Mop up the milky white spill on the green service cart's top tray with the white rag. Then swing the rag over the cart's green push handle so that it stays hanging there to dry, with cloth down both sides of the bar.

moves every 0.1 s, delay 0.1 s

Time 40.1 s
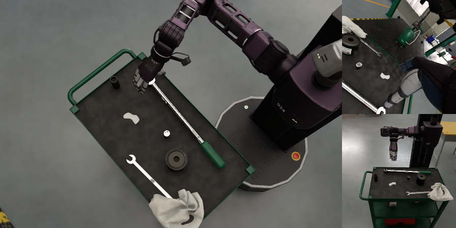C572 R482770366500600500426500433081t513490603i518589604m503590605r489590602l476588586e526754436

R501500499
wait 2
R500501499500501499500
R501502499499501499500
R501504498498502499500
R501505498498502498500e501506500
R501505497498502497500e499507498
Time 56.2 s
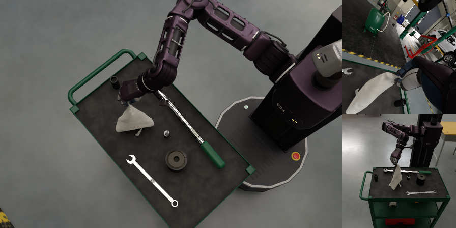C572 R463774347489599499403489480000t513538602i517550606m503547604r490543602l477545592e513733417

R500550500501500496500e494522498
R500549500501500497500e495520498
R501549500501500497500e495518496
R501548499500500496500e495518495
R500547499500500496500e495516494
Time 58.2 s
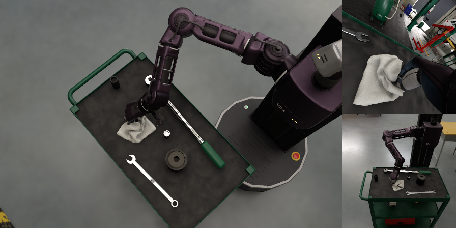C572 R462821347500600501402500480000t513538602i517550606m503547604r490543602l477545592e507749410

R482500501
R482501503
R483501507
R484501510
R485501512
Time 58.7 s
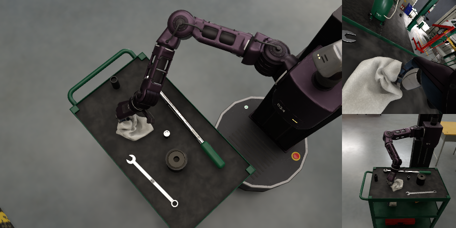C572 R453821350500600501402500480000t513538602i517550606m503547604r490543602l477545592e507750408

R488500512
R500500508
R512500503
R518501500
R519501498
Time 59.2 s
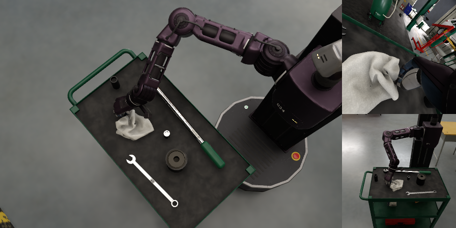C572 R453822353499600501402500480000t513538602i517550606m503547604r490543602l477545592e508750412

R519501494
R518502490
R515502487
R513502486
R508502490
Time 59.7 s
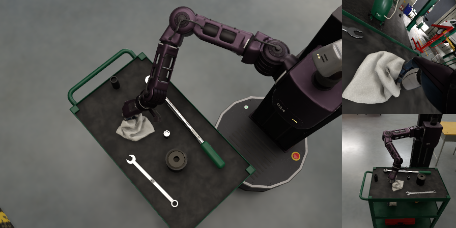C572 R461822348499600501402499480000t512538602i517550606m503547604r490543602l477545592e508751411

hold
R502502498
hold
R501498499500500500500
R501489499
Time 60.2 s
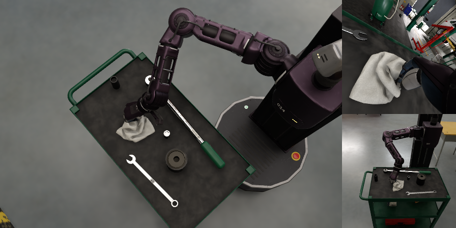C572 R462822348499600500402499480000t512538602i517550606m503547604r490543602l477545592e508751411

R501478499499501501500
R502464499499502503500
R502453500499502504500
R502448500499502504500
R501446499498502504500
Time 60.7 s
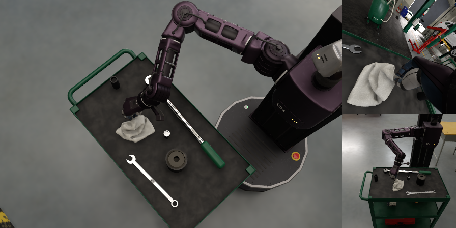C572 R462799348493600498402493484000t513538602i517550606m503547604r490543602l477545592e510747416

R501447499498503504500
R501447499499503504500e503486503
R501447500499503504500
R501446500499503504500
R501447499499502504500e503478499
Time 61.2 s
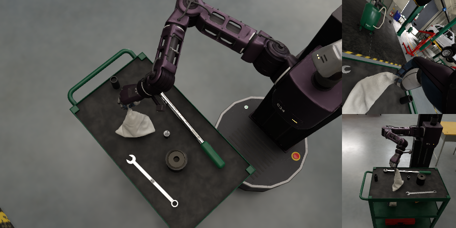C572 R462774348487599496402486489000t512538602i517550606m503547604r490543602l477545592e512741417

R501446499498502504500e506466498
R501447501498503505500e509463499
R500448504498503505500e511466500
R496451511499503505500e512475504
R491457519499503505500e511485508
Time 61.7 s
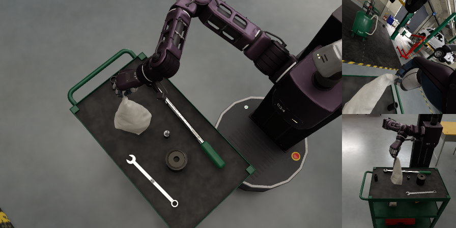C572 R461747350478597494403478494000t512538602i517550606m503547604r490543602l477545592e516724417

R487468528499503505500e510498514
R485479534499503504500e508508517
R483490537499502503500
R482497538500501503500
R481502539500501503500
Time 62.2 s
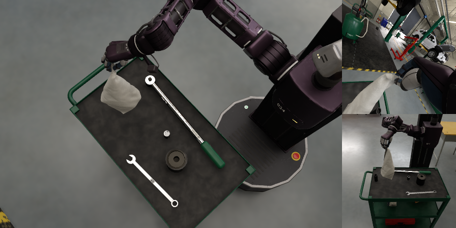C572 R452737368472596493404471498000t512539602i517550606m503547604r490543602l477545592e520729425

R482503539500502503500
R482504538500502502500e501529510
R482504539500502502500e501527508
R482505539500502502500e502522508
R482503539500502503500
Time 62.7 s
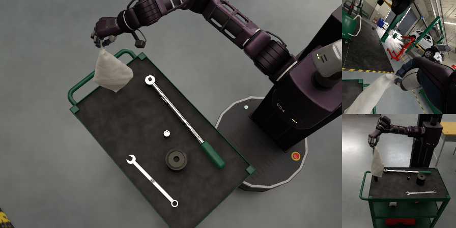C572 R442739389468594493405468500000t512539602i517550606m503547604r490543602l477545592e521742430

R483503538500502503500
R483503536499501503500
R485503531500501502500
R488503526500501502500
R491501520500501502500
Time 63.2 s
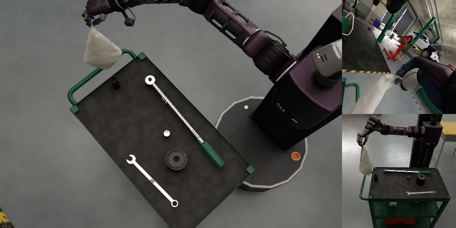C572 R433741409464593493407464503000t512539602i517550606m503547604r490543602l477545592e523746432

R494501515
R497500507500501501500
hold
hold
hold
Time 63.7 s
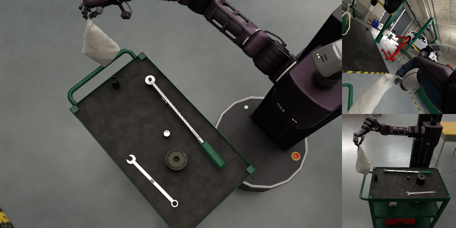C572 R432742412463593493407463503000t512539602i517550606m503547604r490543602l477545592e523747433

hold
hold
hold
hold
hold
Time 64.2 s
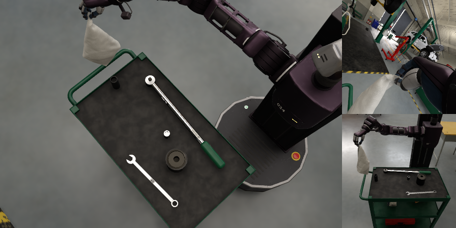C572 R432742411463593493407463503000t512539602i517550606m503547604r490543602l477545592e523747433

hold
hold
hold
hold
hold
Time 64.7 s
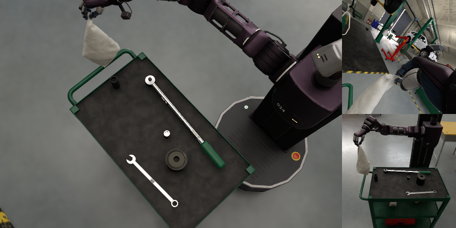C572 R432742411463593493407463504000t512539602i517550606m503547604r490543602l477545592e523747433

hold
hold
hold
hold
hold
